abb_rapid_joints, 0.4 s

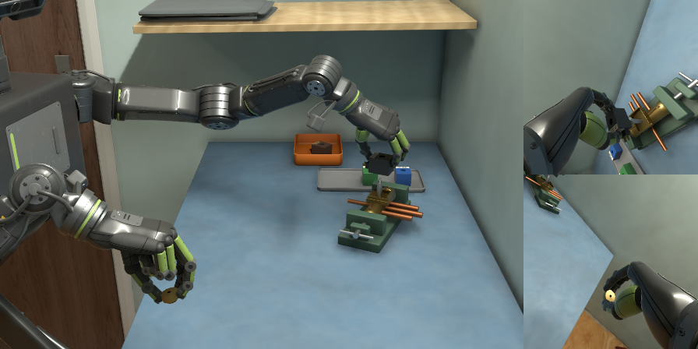R joints 43 60 -19 126 58 -78 19, 484 -268 163, 31 -3 -95, 88 38 27, 16, tips 15 30 124, 24 59 125, 6 63 126, -10 43 56, -22 42 51. L joints 80 25 -50 58 32 -79 0, 708 297 156, 9 43 -90, -98 19 -1, 38, tips 14 -19 124, 24 -72 125, 7 -73 125, -10 -43 56, -22 -42 51. Torso joints 330. Base. Camera 833 -921 653, -28 87 -40, 96 29 -3
T_ROB_R: MoveAbsJ [42.5,59.7,-19.2,125.5,57.7,-78.4,19.0], vmax, fine, tool0;
T_ROB_R: g_MoveTo 15.6;
T_ROB_R: Set_thumb [14.5,30.2,124.2];
T_ROB_R: Set_index [24.0,58.9,125.1];
T_ROB_R: Set_middle [6.3,62.5,126.3];
T_ROB_R: Set_ring [-9.9,42.5,55.7];
T_ROB_R: Set_little [-21.9,41.8,50.8];
T_ROB_L: MoveAbsJ [79.6,25.0,-49.7,58.3,31.8,-79.3,0.5], vmax, fine, tool0;
T_ROB_L: g_MoveTo 38.1;
T_ROB_L: Set_thumb [13.8,-19.2,124.4];
T_ROB_L: Set_index [23.6,-71.9,125.2];
T_ROB_L: Set_middle [6.7,-72.7,125.5];
T_ROB_L: Set_ring [-9.9,-43.1,55.9];
T_ROB_L: Set_little [-21.9,-42.0,51.0];
Set_torso [330.3];
Set_base [0.0,0.0,0.0];

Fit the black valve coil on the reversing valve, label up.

T_ROB_R: g_MoveTo 0.3;
T_ROB_R: Set_thumb [15.0,42.5,121.0];
T_ROB_R: Set_index [22.4,54.5,123.7];
T_ROB_R: Set_middle [5.9,54.4,123.3];
T_ROB_R: Set_ring [-10.0,42.5,55.9];
T_ROB_R: Set_little [-21.5,41.7,50.9];
T_ROB_L: MoveAbsJ [79.3,24.5,-50.4,58.3,30.2,-79.7,2.1], vmax, fine, tool0;
T_ROB_L: g_MoveTo 23.7;
T_ROB_L: Set_thumb [16.1,-49.1,116.4];
T_ROB_L: Set_index [21.9,-56.5,121.5];
T_ROB_L: Set_middle [5.6,-58.0,120.3];
T_ROB_L: Set_ring [-10.1,-42.9,55.8];
T_ROB_L: Set_little [-21.3,-41.2,51.6];
